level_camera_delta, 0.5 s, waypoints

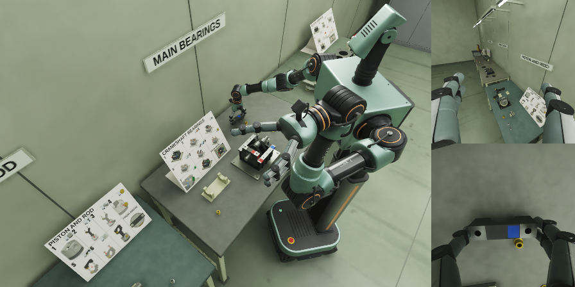R 70 1271 1297, 0 100 0, 76 0 64, 102, tips 0 -60 146, 12 59 147, -12 59 147. L 50 437 335, -90 17 -40, -40 6 92, 126, tips 0 75 145, 12 -74 147, -12 -74 147. Base. Camera 1315, -5 77 64, 100 7 0

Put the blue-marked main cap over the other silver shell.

R520460460500423500485t500534499i500472500m500472500 L502500499500500500500 B500500500
